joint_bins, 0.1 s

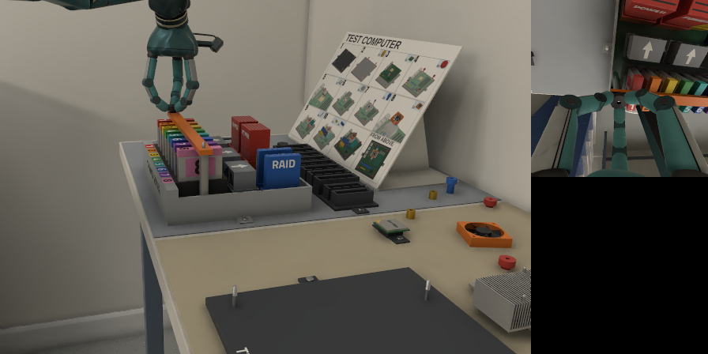R joints 18 26 72 20 -71 143, 546 -120 132, -10 -2 -99, -95 -29 11, 17, tips 0 -18 150, 15 9 150, -13 8 151. Torso joints 825. Base. Camera -360 -639 331, 89 32 -32, 34 -94 3

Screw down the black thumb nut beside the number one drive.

127 128 128 125 130 134 48 128 128 128 128 128 128 128 128 128 128 128 128 128
